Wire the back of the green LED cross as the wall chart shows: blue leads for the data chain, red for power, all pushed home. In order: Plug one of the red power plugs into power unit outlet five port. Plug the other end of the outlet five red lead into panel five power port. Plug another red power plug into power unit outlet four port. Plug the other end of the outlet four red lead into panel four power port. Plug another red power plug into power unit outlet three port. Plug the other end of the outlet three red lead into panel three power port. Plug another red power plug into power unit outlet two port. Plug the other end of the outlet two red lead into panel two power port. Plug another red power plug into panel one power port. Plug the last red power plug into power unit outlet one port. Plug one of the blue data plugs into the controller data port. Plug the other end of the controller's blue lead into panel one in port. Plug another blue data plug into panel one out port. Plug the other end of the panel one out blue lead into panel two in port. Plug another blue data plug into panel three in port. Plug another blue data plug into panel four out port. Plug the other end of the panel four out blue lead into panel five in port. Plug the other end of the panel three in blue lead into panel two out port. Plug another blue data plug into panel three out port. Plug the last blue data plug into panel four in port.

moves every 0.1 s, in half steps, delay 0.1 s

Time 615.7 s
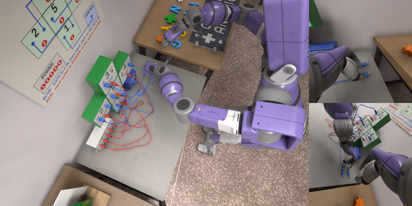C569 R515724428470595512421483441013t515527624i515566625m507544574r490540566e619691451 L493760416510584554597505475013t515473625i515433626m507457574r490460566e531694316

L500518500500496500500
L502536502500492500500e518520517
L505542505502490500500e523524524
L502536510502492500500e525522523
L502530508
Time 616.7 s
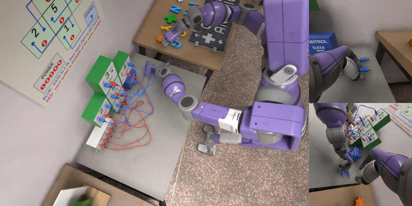C569 R515723427470595513422483440013t515527624i515566625m507544574r490540566e619691451 L493769417506583555598505481012t516472624i515433626m507457574r490460566e537700322

Lt499498500i500503500
L500506500t499496500i500506500
hold
Lt499496500i501506500
Lt499496500i501506500
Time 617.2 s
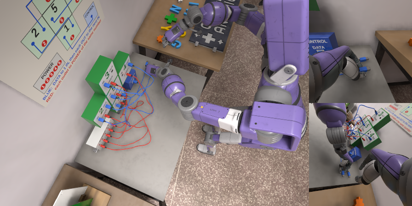C569 R515724427470595513422483440013t515527624i515566625m507544574r490540566e619691451 L494769418507583555598505481008t517470624i515438626m507457574r490460566e537700322

Lt498495500i500506500
Lt498498499i500502499
Lt499491497i502509496m500500498r500500499
Lt500483494i503517493m500500497r500500497
Lt500477492i503520492m500500497
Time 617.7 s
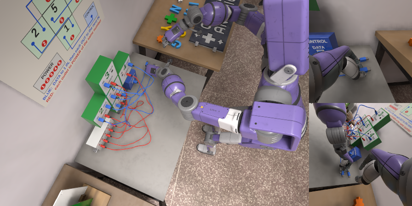C569 R515724428470595513422483440013t515527624i515566625m507544574r490540566e619691451 L494769418507583555598505481004t517469625i516442625m507457574r490460566e537700322

Lt500478492m500500497r500500497
Lm500500497r500500497
L498502498i504519492m500500497
L497488496m500500497r500500497
R496502501 L496472493
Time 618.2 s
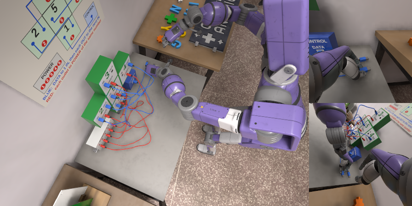C569 R515724428470595513422483440013t515527624i515566625m507544574r490540566e619691451 L494769418507583555598505481002t517467624i516443625m507456569r490460561e537700322

R491508498502506500500 L503458483500500498500t502483494i498517492m500500497r500499497
R482520493506514501500 L512454471500500492500t505490497i495512495m500500497
R465542487513526502500 L527464452503496483500t507491498i495511496m500500497r500499498e462476432
R445560481519538502500 L540480437503494477500t507488497i499513495m500499498r500499499
R432574475523548502500 L550492425506494470500t504485496i501514495m500499498r500499499
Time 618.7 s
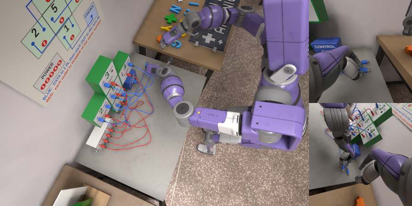C569 R511728427471594520416485448013t515527624i515566625m507544574r490540566e616694449 L496760412510582556599500483003t516467624i517442625m507456565r490459557e530696311

R427578472527552501500 L553496420507494466500t502483494i503516494r500499499
R425580470528554498500 L556498415507492466500t501481493i503518493e491496406
R423580473528554496500 L556498415507492466500t501479492i504520491e496494409
R425576474525550495500 L555500419506492468500e503498414
R432574475525546493500 L552500426506492470500e508500419
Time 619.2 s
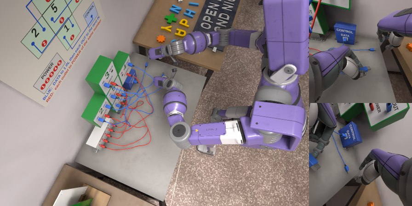C569 R493748422488586549401494488013t515527624i515566625m507544574r490540566e593709427 L511758391527573562596474489003t519466624i517442626m507455563r490457556e526695286

R447554480521536494500 L541498443505492476500i498521490
R463536487515524495500 L529500460505496483500
R481520496508512498500 L516500480502498489500t507483494i496519492
L507502493t508489497i494513495
Lt506492498i493510496
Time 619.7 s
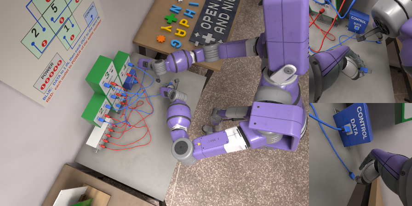C569 R481760418508578562401498515013t515527624i515566625m507544574r490540566e573708403 L520758378536565567590458493001t514465624i524444625m507455563r490457556e528695272

R502500500500500500500 Li496510496
Li500509496
Li501508497
R500502502
R501514506500488500500
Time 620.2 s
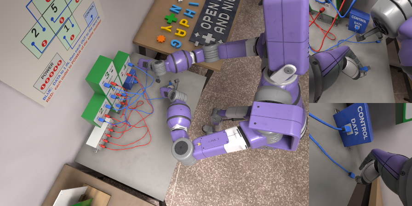C569 R482760418508578562401498515013t515527624i515566625m507544574r490540566e573708403 L520758378536565567590457493003t519467624i516442625m507455563r490457556e528695272

R506528511500476500500
R509538516500472500500
R507538517500474500500 Lt499491497i501509497
R503530514500484500500
R502524510
